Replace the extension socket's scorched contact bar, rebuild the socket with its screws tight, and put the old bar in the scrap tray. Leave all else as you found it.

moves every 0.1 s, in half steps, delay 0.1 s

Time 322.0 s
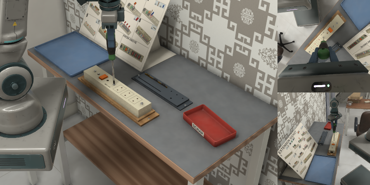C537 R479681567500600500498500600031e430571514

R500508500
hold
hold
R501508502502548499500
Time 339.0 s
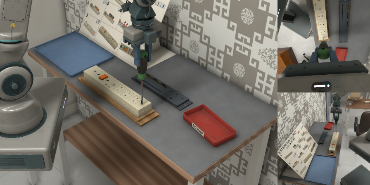C537 R504682538499600500589501545030e437572513

R504506499500622497500e496502515
R504506499500622497500
R504506499500624497500
R503506498500624497500
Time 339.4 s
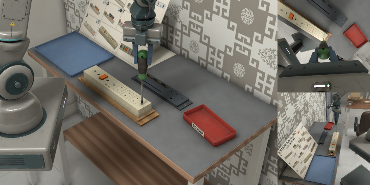C537 R504682538499600499596501471030e436573515

R503506498500624497500
R502506499500624497500
R502508499498624497500
R500508500499624498500
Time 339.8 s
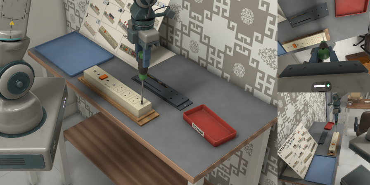C537 R504682538499600500539500408030e435573517

R502508499499624498500e492502516
R500508500499622498500e491502519
R498508501498622497500e490502517
R498508501499624498500e492502516
